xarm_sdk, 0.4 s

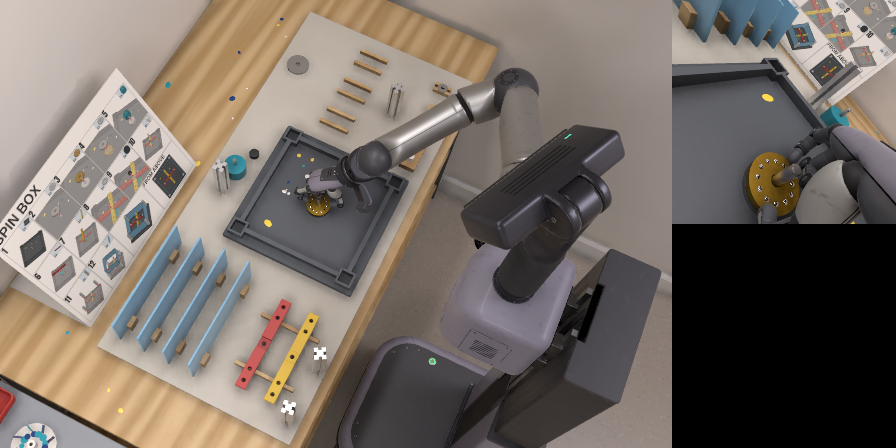R 448 -168 35, -4 14 -99, 97 25 0, 29, tips 12 12 91, 13 69 92, 5 38 53, -8 36 47. Base. Camera 177 541 1608, 13 -40 -91, -90 -43 6
arm.set_servo_cartesian([448.1, -168.3, 35.2, -179.9, -8.6, 104.3])
arm.set_gripper_position(305)
arm.move_thumb(12.3, 11.7, 91.4)
arm.move_index(12.9, 68.8, 92.1)
arm.move_middle(5.3, 37.8, 52.6)
arm.move_ring(-8.2, 36.0, 47.1)
base.move(0.0, 0.0, 0.0)

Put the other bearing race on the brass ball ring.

arm.set_servo_cartesian([447.5, -168.4, 52.6, -179.9, -8.6, 104.3])
arm.set_gripper_position(386)
arm.move_thumb(12.7, 5.6, 95.5)
arm.move_index(12.9, 73.4, 96.7)
arm.move_middle(5.3, 37.3, 57.1)
arm.move_ring(-8.2, 35.0, 50.6)
base.move(0.1, -0.1, 0.0)
